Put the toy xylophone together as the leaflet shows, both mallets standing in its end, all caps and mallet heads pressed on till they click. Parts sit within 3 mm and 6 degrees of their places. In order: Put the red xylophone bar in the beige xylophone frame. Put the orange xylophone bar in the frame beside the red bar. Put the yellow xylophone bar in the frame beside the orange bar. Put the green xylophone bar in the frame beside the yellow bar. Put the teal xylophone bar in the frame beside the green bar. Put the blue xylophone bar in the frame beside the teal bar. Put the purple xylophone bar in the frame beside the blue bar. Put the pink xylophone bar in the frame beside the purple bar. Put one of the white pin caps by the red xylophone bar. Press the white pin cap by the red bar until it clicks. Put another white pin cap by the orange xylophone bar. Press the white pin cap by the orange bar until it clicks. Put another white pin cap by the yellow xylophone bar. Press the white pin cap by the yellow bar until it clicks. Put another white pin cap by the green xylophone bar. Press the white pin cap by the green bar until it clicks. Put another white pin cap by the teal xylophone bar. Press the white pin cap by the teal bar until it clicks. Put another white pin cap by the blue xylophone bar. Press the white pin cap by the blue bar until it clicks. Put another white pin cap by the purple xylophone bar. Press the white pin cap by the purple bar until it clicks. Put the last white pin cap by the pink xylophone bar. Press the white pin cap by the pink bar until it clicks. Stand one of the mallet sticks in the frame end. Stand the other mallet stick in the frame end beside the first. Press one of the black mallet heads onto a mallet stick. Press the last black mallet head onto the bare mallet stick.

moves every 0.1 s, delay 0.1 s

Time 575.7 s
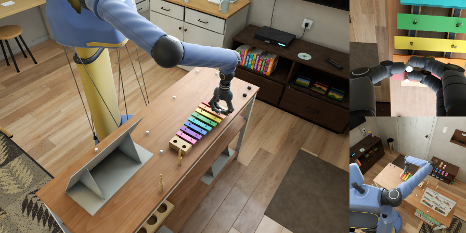C544 R571766537500600499420500560004t500484659i515512660m485510660e496631477

R499504501m500499500
R499505501
R499505501
R499504501
hold
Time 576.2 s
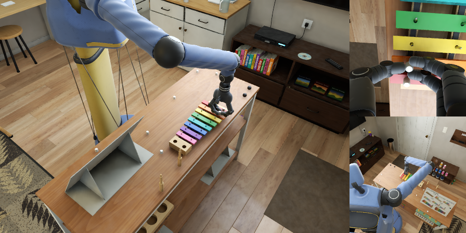C544 R571769537500600499420500560005t500484659i515512660m485511660e497632478

hold
R499499502
hold
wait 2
R499498501t500501499i500499499m500499500
R499497501t500499500i500499500m500499500
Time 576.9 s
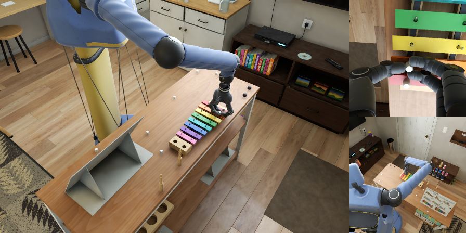C544 R571770537500600499420500560004t500484659i515512660m485511660e497633478

Rt500498500i500502500m500502500
Rt500497500i500503500m500503500
R500497501t500496500i500505500m500505500
R500496501t500493500i500509500m500510500
R499493501t500496500
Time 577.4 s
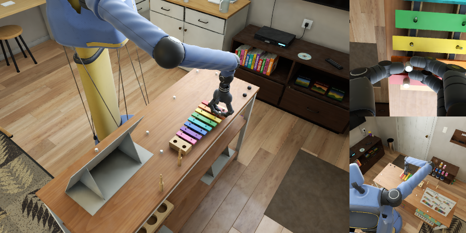C544 R571770537500600499420500560011t500481659i515515660m485513660e497632478

R498489502i500505500
R496487503
R493488506
R488492510
R486497512
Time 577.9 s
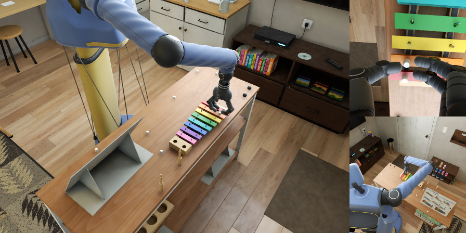C544 R570765538500600499420500560023t500477659i515522660m485522660e496630477

R490504508
R496509503
R499509501
R499508501
R498507501
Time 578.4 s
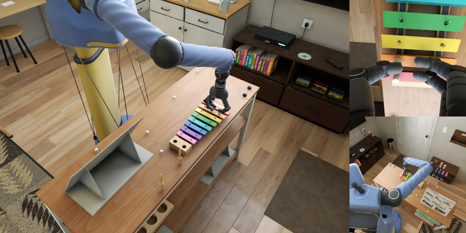C544 R566767541500600499420501561021t500479657i515522660m485522660e495632477

Rt500497504
hold
Rt500496506
R497505502
R497499502t500495507
R498491503e501495500
R500482510t500495505e504489502
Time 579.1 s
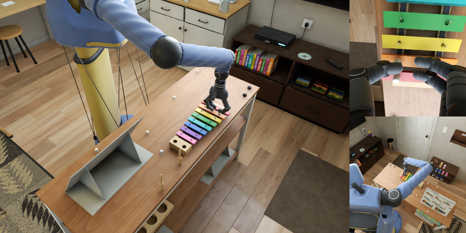C544 R566767541501600499420501561021t500478658i515522660m485522660e495632476

R502475521t500498501
R504479536t500502498
R505488549t500503497
R506495554t500502497
R507499554500500500500e529505531
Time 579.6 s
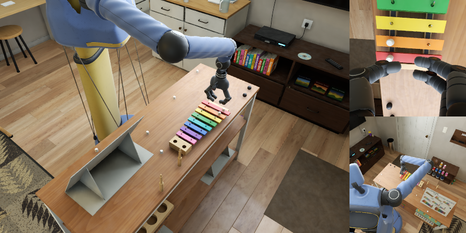C544 R568758556500600499420500560024t500476660i515522660m485522660e503628483

R507501553
R506501554
R505501554
R506502554e526508538
R507501553e524507538
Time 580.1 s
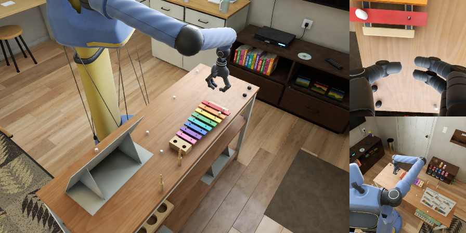C544 R571759585500600500420500561023t500477659i515522660m485522660e518632502

R506501554e523508540
R506502554e521509540
R506501554e520509542
R506501554e518507542
R506502553
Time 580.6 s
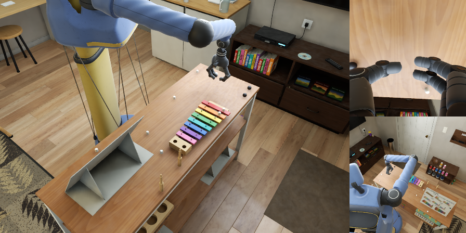C544 R575760614499600499420500561023t500477659i515522660m485522660e531636525

R506502553
R506503553
R506508551
R505513548
R503516534
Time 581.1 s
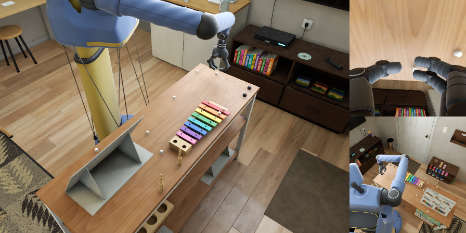C544 R578763643499600499420500560023t500477659i515522660m485522660e539640551

R501516518
R500510507
hold
hold
hold
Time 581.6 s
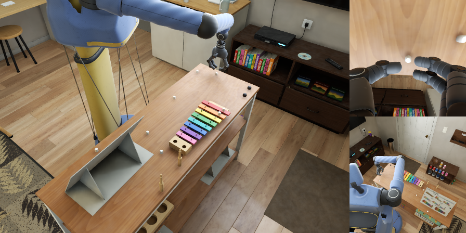C544 R579770653499600499420500560023t500477659i515522660m485522660e540646561

R500507501e500502503
R500516502
R500521502
R499521501
R499516500
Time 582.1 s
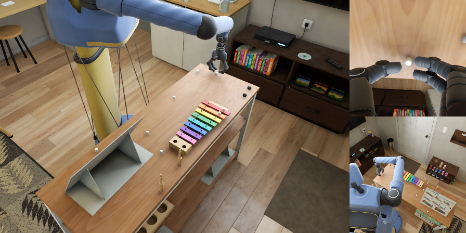C544 R580776653499600499420500561023t500477659i515522660m485522660e539648563

R498510501
hold
R499500501
hold
hold
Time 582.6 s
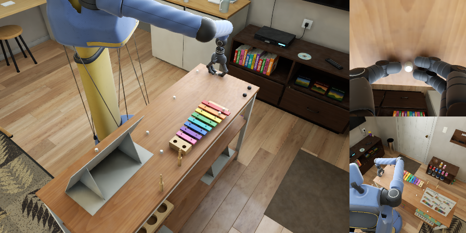C544 R580781653500600500420500561023t500477659i515522660m485522660e539652563

Rt500505500i500494500m500495500
hold
Ri500494500m500495500
Rt500503500i500494500m500495500
Rt500503500i500494500m500495500
Rt500503500i500494500m500495500
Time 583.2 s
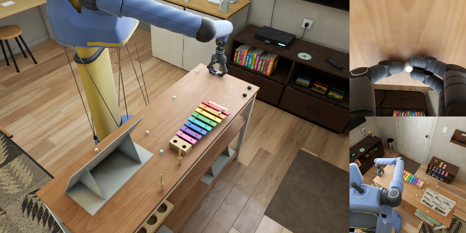C544 R580781653500600500420500561010t500482659i515514661m485515660e539652563

Rt500504500i500494500m500495500
Rt500499500i500500499m500495500
Rt500500499i500498498m500499499
Rt500502498i500497498
R499498501
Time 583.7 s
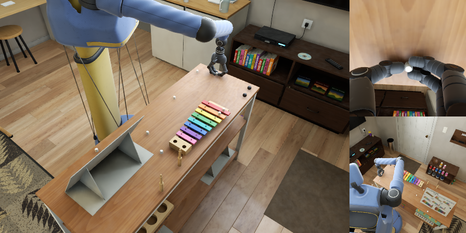C544 R580781653500600500420500561005t500483659i515511660m485510660e539652563

R499494501
R499486497
R498475489
R496472476
R494477461
